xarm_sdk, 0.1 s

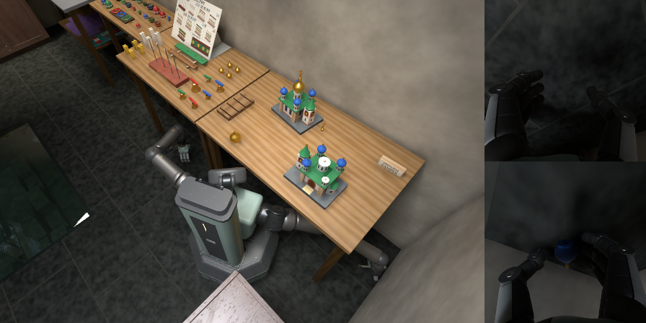R 173 -875 25, 14 -20 -97, 95 32 7, 51, tips 0 -35 145, 23 34 147, 0 34 147, -23 34 147. L 451 588 183, 0 0 -100, 90 43 0, 69, tips 0 44 145, 23 -43 146, 0 -42 147, -23 -43 147. Base. Camera -476 -352 1865, 50 26 -82, 38 -92 -5
right.set_servo_cartesian([172.7, -875.2, 24.6, 175.8, 13.6, 107.6])
right.set_gripper_position(347)
right.move_thumb(0.0, -35.4, 144.7)
right.move_index(23.0, 33.6, 146.8)
right.move_middle(0.0, 33.8, 146.6)
right.move_ring(-23.0, 33.7, 146.6)
left.set_servo_cartesian([450.8, 587.8, 183.3, 179.9, -0.1, 115.2])
left.set_gripper_position(463)
left.move_thumb(0.0, 44.1, 144.9)
left.move_index(23.0, -42.8, 146.4)
left.move_middle(0.0, -42.3, 146.6)
left.move_ring(-23.0, -42.9, 146.7)
base.move(0.0, 0.0, 0.0)

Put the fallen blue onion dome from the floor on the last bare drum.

right.set_servo_cartesian([172.5, -875.2, 24.8, 175.8, 13.6, 107.6])
right.set_gripper_position(252)
right.move_thumb(0.0, -26.8, 144.7)
right.move_index(23.0, 25.0, 146.8)
right.move_middle(0.0, 25.1, 146.6)
right.move_ring(-23.0, 25.1, 146.6)
left.set_servo_cartesian([450.9, 587.9, 183.0, 179.9, 0.0, 115.2])
left.set_gripper_position(468)
left.move_thumb(0.0, 43.8, 144.9)
left.move_index(23.0, -42.5, 146.4)
left.move_middle(0.0, -42.7, 146.6)
left.move_ring(-23.0, -42.6, 146.7)
base.move(-0.1, 0.1, 0.0)
